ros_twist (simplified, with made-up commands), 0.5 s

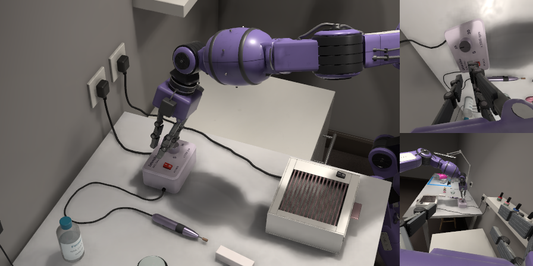R 490 -96 1162, 28 93 -23, 96 -29 -3, 128. L 659 531 884, 24 27 -93, -97 11 -21, 20. Camera 172 1503 1932, 27 -68 -68, -93 -37 0

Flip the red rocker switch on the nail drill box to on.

right_twist: {linear: {x: 0.000, y: 0.000, z: 0.000}, angular: {x: 0.00, y: 0.00, z: 0.00}}
right_gripper: {position: 0.128}
left_twist: {linear: {x: 0.004, y: 0.042, z: -0.042}, angular: {x: 0.39, y: -0.21, z: -0.21}}
left_gripper: {position: 0.020}
